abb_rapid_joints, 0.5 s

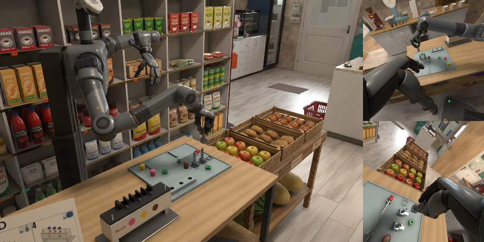R joints 8 48 -2 112 54 -73 -1, 565 -342 1047, 1 1 -100, 93 38 1, 4, tips 16 36 123, 24 57 125, 6 55 124, -13 42 57. L joints 78 64 -58 127 -82 65 -136, 320 -35 1220, -37 -12 -92, -69 69 19, 96, tips 17 13 122, 29 -106 123, 6 -107 125, -18 -107 121. Torso joints 783. Base. Camera 259 -1512 1616, 16 90 -40, 99 -17 0
T_ROB_R: MoveAbsJ [8.3,48.5,-2.1,111.8,53.7,-72.7,-0.8], vmax, fine, tool0;
T_ROB_R: g_MoveTo 4.0;
T_ROB_R: Set_thumb [16.5,35.6,123.4];
T_ROB_R: Set_index [24.4,56.9,124.7];
T_ROB_R: Set_middle [5.6,55.3,124.1];
T_ROB_R: Set_ring [-13.5,41.8,57.0];
T_ROB_L: MoveAbsJ [78.3,63.9,-57.8,127.1,-81.6,65.0,-135.6], vmax, fine, tool0;
T_ROB_L: g_MoveTo 96.0;
T_ROB_L: Set_thumb [16.9,12.6,122.0];
T_ROB_L: Set_index [29.1,-106.0,123.5];
T_ROB_L: Set_middle [5.6,-106.9,124.6];
T_ROB_L: Set_ring [-18.0,-107.0,121.0];
Set_torso [782.6];
Set_base [0.0,0.0,0.0];

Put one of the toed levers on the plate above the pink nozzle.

T_ROB_R: MoveAbsJ [-8.6,52.7,20.3,119.5,67.6,-78.0,-10.3], vmax, fine, tool0;
T_ROB_R: g_MoveTo 0.0;
T_ROB_R: Set_thumb [17.6,45.1,120.4];
T_ROB_R: Set_index [24.4,50.7,122.6];
T_ROB_R: Set_middle [5.6,51.8,122.5];
T_ROB_R: Set_ring [-13.3,41.8,57.0];
T_ROB_L: MoveAbsJ [78.3,63.9,-57.8,127.2,-81.6,65.0,-135.5], vmax, fine, tool0;
